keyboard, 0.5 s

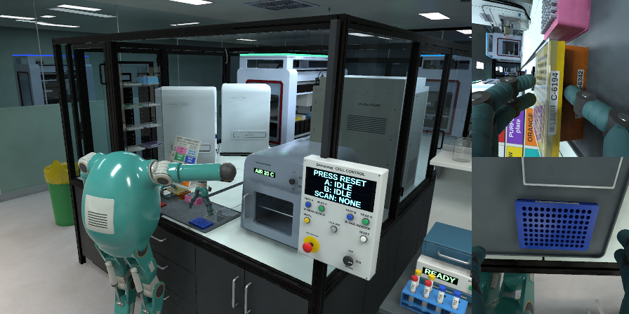R -202 848 1905, -6 99 -8, 81 0 -58, 126, tips 0 -81 142, 12 79 144, -12 79 144. L -425 879 2293, 85 24 47, -17 97 -19, 30, tips 0 24 145, 12 -24 147, -12 -23 147. Base. Camera 938, 0 26 96, 100 -1 0

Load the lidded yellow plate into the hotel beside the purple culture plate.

R> d4 s11 e5
